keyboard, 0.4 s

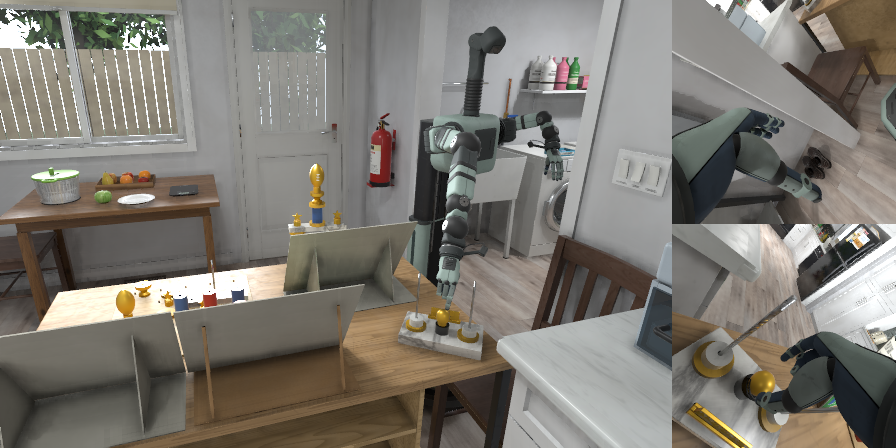R 309 598 1032, -3 100 -4, -35 -5 -94, 34, tips 13 7 104, 13 71 105, 5 36 62, -8 34 55. L 962 459 1901, 1 100 0, 4 0 100, 81, tips 13 10 103, 18 -89 104, 3 -90 105, -11 -90 102. Base. Camera 1507, 0 34 94, 100 -1 0

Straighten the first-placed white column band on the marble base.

R> d15 f5 w1 k6 e14 l6 x1
